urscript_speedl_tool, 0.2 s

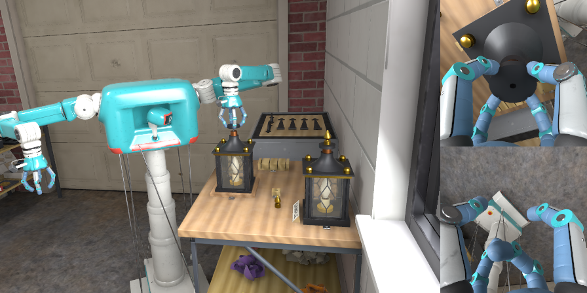R -709 501 1215, 1 100 -1, -36 1 93, 15, tips 0 -46 123, 30 0 123, 0 -17 79, -29 0 123. L 34 354 1429, 1 100 0, -99 0 -12, 46, tips 0 29 123, 30 0 122, 0 -31 123, -30 0 122. Base. Camera 645, -2 30 95, 100 6 0

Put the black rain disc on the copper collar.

speedl(in_tool([0.000, 0.000, 0.000, 0.00, 0.00, 0.00]), a=5) # right
rq_move(225) # right
set_thumb([0.000, 0.000, 0.000]) # right
set_index([0.000, 0.000, 0.000]) # right
set_middle([0.000, 0.000, 0.000]) # right
set_ring([0.000, 0.000, 0.000]) # right
speedl(in_tool([0.002, 0.002, 0.020, 0.00, 0.00, 0.00]), a=5) # left
rq_move(191) # left
set_thumb([0.000, 0.000, 0.000]) # left
set_index([0.000, 0.000, 0.000]) # left
set_middle([0.000, 0.000, 0.000]) # left
set_ring([0.000, 0.000, 0.000]) # left
set_base([0.000, 0.000, 0.00])
